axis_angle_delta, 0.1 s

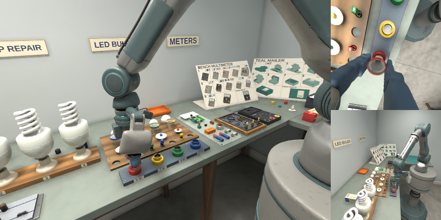R 363 405 62, -4 1 -100, -100 -1 4, 38. Base. Camera -42 502 385, 82 -43 -37, -48 -87 -6

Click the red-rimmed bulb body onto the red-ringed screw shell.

position: -0.1 -0.1 -0.4; rotation: -0.35 0.94 -0.03 0.2; gripper: 2.6
base: 0.0 0.0 0.0
